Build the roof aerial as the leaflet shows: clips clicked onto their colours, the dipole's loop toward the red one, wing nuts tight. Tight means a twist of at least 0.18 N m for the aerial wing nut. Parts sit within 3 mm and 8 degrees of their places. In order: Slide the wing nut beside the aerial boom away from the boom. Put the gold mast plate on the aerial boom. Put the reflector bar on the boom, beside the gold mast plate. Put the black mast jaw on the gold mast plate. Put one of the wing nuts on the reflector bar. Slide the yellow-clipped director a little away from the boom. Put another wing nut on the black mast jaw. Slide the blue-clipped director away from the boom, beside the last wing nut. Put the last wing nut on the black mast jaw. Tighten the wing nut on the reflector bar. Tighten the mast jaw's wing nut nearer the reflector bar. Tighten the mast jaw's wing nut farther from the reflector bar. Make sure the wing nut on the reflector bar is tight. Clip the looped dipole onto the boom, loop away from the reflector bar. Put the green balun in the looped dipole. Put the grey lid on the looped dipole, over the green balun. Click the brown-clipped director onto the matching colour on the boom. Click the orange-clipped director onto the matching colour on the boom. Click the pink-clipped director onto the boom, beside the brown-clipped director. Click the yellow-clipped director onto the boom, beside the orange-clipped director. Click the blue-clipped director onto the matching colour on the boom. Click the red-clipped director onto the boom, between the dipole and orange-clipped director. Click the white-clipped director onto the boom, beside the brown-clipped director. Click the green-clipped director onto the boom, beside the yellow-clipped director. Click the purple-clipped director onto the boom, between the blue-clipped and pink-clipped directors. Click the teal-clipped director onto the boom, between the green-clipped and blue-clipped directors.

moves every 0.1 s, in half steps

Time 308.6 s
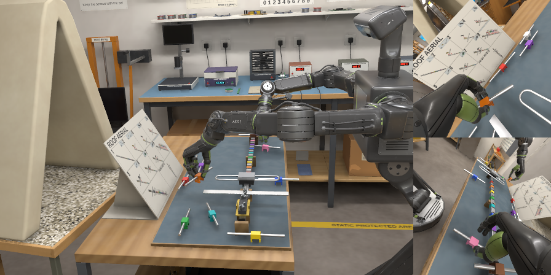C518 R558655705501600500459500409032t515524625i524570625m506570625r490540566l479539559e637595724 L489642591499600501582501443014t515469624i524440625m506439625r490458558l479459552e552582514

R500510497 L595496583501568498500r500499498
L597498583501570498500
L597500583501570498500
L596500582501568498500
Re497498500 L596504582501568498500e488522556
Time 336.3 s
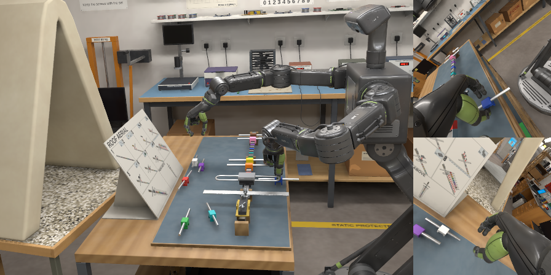C518 R483640695500600500401500512032t514523625i523570625m506570625r490540566l478539559e579590722 L557659615500600501485501401032t514477624i524430625m506430625r490460566l479461559e581600523

R503498500 L503512500500500500500
hold
hold
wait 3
L500498503
hold
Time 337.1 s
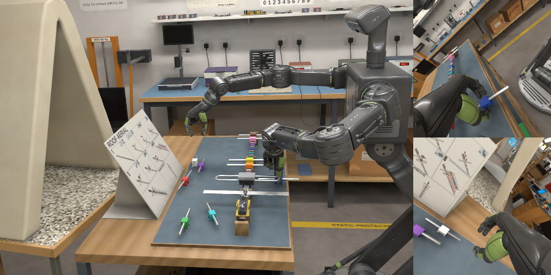C518 R483640695500600500401500512032t514523625i523570625m506570625r490540566l478539559e579590722 L557661615500600501485501401032t514477624i524430625m506430625r490460566l479461559e581601523

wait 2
Lt501494500i500505500m500504500
hold
Li500505500m500504500
Lt500495500i500505500m500504500
Lt500496500i500505500m500504500
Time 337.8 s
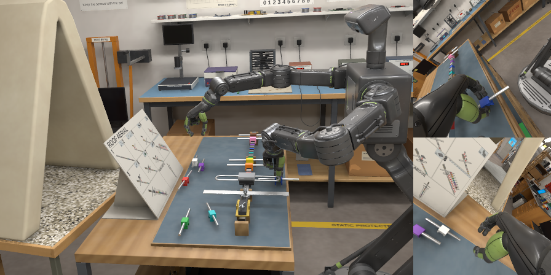C518 R483640695500600500401500512032t514523625i523570625m506570625r490540566l478539559e579590722 L557661615500600501485501401021t515471624i524436625m506435625r490460566l479461559e581601523

Lt500496500i500505500m500504500
Lt500501500i500501500m500502500
Lt501490497i499505498m500503498r500500499
Lt502480494i498509497m500507497r500500497l500500498
Lt503473490i498512496m499511495
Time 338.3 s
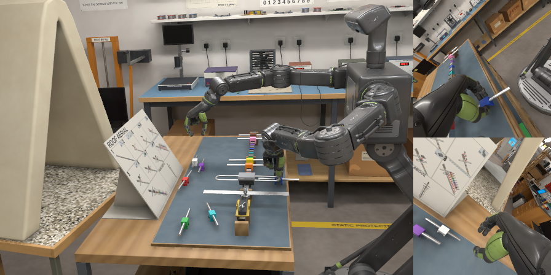C518 R483640695500600500401500512032t514523625i523570625m506570625r490540566l478539559e579590722 L557661615500600501485501401016t515469624i524438625m506437625r490460565l479461559e581601523

L502490501i498512496r500500497l501500497
L503476503i498514495m499512495r500500497
L503452503r500500497l501499498
L500424506r500500497l500500498
L496410526e480466514
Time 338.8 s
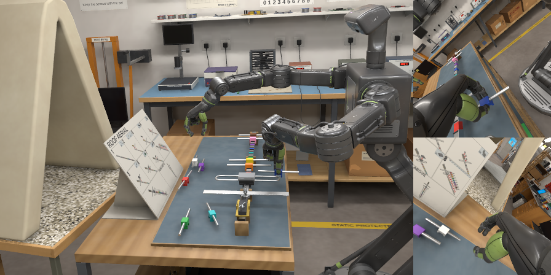C518 R483640695500600500401500512032t514523625i523570625m506570625r490540566l478539559e579590722 L557651616500600501485501401014t515467624i524438625m506438625r490460560l479460555e581598523

L489410555r500499497l500500498e457464540
L480426583e439470566
L475448604e431474588
Re498496499 L475468614t502476490r499499499l500499498
L472482617500498500500
